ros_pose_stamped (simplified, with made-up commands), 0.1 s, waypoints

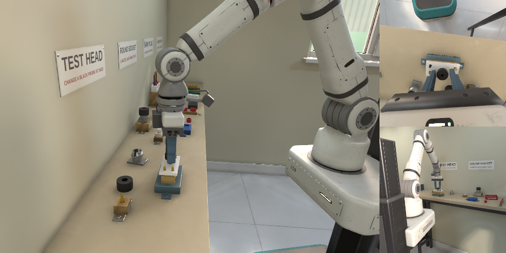R 587 31 82, -1 0 -100, 3 100 0, 34. Base. Camera 668 615 378, -20 -92 -35, -98 19 5
pose: {position: {x: 0.5874, y: 0.0315, z: 0.0819}, orientation: {x: -0.015, y: -1.000, z: 0.000, w: 0.003}}
gripper: {position: 0.0342}
base: {forward: 0.0000, left: 0.0000, turn_left: 0.000}

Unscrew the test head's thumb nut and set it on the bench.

pose: {position: {x: 0.5873, y: 0.0312, z: 0.0810}, orientation: {x: -0.269, y: -0.963, z: 0.001, w: 0.003}}
base: {forward: -0.0003, left: 0.0000, turn_left: 0.000}
